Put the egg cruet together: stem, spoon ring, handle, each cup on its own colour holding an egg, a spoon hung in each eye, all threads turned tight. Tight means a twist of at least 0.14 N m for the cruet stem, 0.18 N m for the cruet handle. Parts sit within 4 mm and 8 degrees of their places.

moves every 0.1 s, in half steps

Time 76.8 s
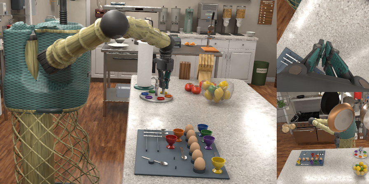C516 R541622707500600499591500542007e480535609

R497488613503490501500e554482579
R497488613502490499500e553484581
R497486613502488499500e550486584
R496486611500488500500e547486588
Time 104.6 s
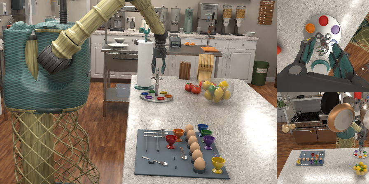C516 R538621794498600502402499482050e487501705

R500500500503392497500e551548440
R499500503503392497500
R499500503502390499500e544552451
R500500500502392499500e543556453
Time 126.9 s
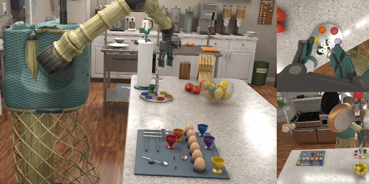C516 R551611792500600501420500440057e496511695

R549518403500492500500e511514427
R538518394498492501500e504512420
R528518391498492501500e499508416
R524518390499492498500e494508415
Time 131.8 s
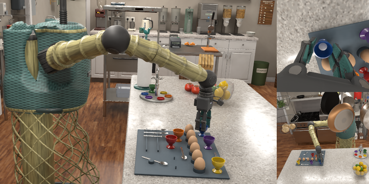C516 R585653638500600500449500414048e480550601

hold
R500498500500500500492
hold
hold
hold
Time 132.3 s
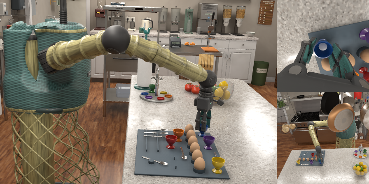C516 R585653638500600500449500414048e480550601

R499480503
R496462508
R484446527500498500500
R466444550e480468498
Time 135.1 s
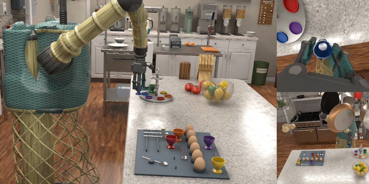C516 R507639758500600500454500411048e493511662

R499498608e528510594
R520498607e529520590
R536498606502498499500e529526585
R545498601e527530579
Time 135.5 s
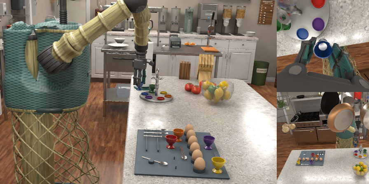C516 R510638781500600500454500411048e499514682

R546502592e523532574
R541506581e518530566
R528516552e516526545
R515524525e512520528
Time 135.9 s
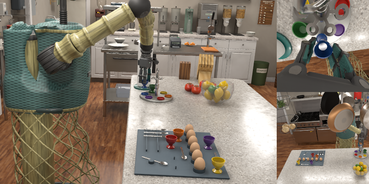C516 R518640798500600500454500411048e503521696

R506518504
R502506499
hold
hold
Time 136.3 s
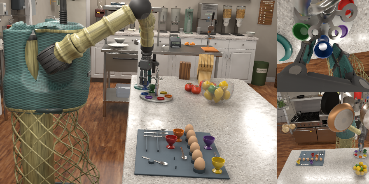C516 R519642799500600501454501411048e504522697

hold
hold
R499500498
hold
hold
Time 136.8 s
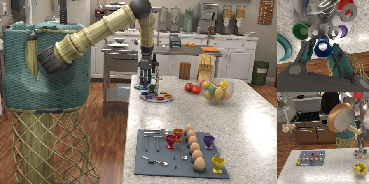C516 R519642798500600500454500411048e504522697

hold
R499514498
R499530498
R499538498e510518511
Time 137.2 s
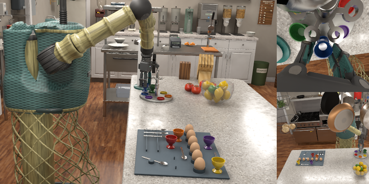C516 R519647798500600500454500411048e505523698

R500534500e510518511
R500524500e507512508
R500512500e504506505
Re501504502
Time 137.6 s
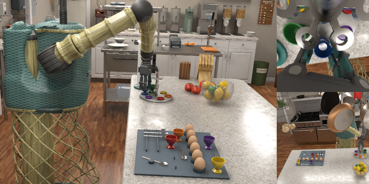C516 R519651798500600500454500411048e506526700

hold
hold
hold
R498500501500500500510
R500500500498500501509
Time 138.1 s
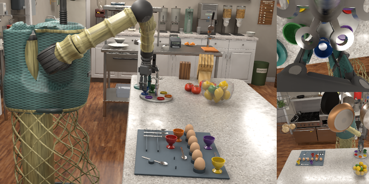C516 R519651798500600500454500411048e506526700

R500500500
R500500500500500500500
hold
hold
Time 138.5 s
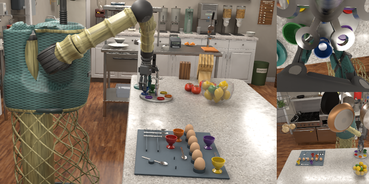C516 R519651798500600500454500411057e506526700

R497482497
R492468490
R476468466e486472465
R455480442e482468449
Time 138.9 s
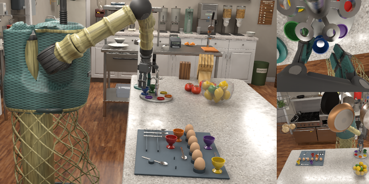C516 R516646795500600500454500411057e504522696

R442490423e477462440
R436494412e474460435
R435496408e470462432
R439496407498498501500e470466430
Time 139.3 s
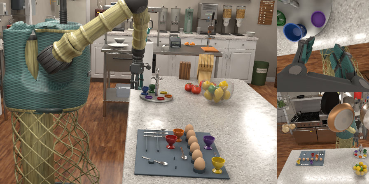C516 R503645777501600500455501411057e498513683

R447496402e468472424
R461496397e468476414
R479496391e467486404
R498496389501498502500e465494392
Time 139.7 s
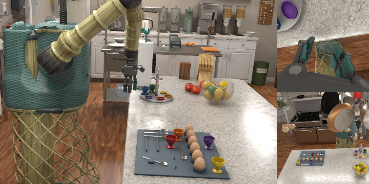C516 R495644755501600500455500411057e491508664

R517496390e466504389
R535496393e466512389
R550496398e466520395
R559496406498498501503e466524406
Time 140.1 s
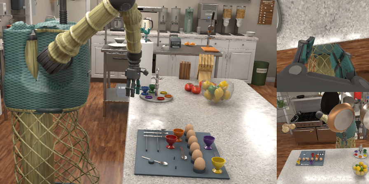C516 R501643731500600501456501410057e483510639

R563496406e466526412
R563496406e465526417
R565496406e463526424
R565496406e463528430
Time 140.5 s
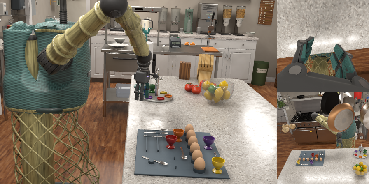C516 R514642711499600501457501410060e475516620

R565496406497498499500e465528436
R566494403e465526440
R565496406e469526447
R565496406e471526453
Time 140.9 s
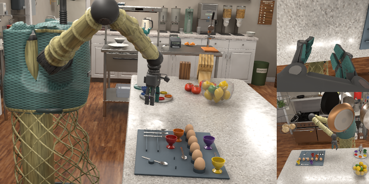C516 R527641691500600501458501409060e467523606

R565496406e475526458
R563496406497498499500e477526464
R563496406e480526467
R565496406e484526472
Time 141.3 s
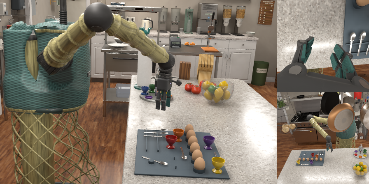C516 R541640670500600500459500409060e462529597

R567496405e490524476
R563496406499498498506e493524479
R565494406e496524482
R563496406e502524489
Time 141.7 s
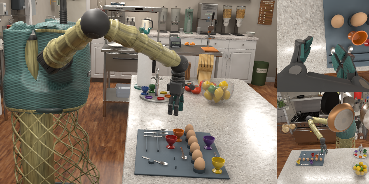C516 R555639649500600501460501408066e460535592

R563496406e506524492
R563496406e511524494
R563496406497498499500e516524497
R565494406e520524502
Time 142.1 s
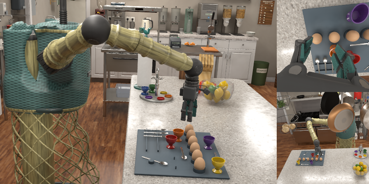C516 R568639629500600501460501408066e462540590

R565494406e523524505
R564496408e528526507
R557498415e530526509
R552502423497498499500e531526510
